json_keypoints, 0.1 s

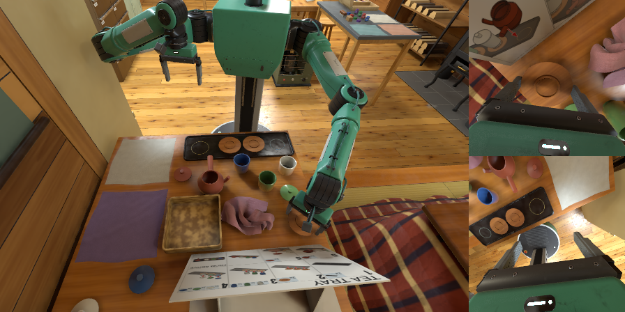R 461 -197 313, 0 0 -100, 0 -100 0, 110. L 794 297 32, 0 0 -100, -50 -86 0, 102. Base. Camera 1134 102 725, -64 -10 -76, -17 98 2
{"right": {"points": [461.0, -196.9, 433.5, 460.8, -131.9, 313.5, 460.8, -261.9, 313.5]}, "left": {"points": [794.1, 296.9, 151.9, 763.0, 244.1, 31.9, 824.6, 350.0, 31.9]}, "base": [0.0, 0.0, 0.000]}

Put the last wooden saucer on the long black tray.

{"right": {"points": [460.8, -197.1, 433.4, 460.8, -132.1, 313.4, 460.7, -262.1, 313.4]}, "left": {"points": [793.4, 297.9, 173.7, 763.1, 246.3, 53.8, 823.1, 349.7, 53.7]}}
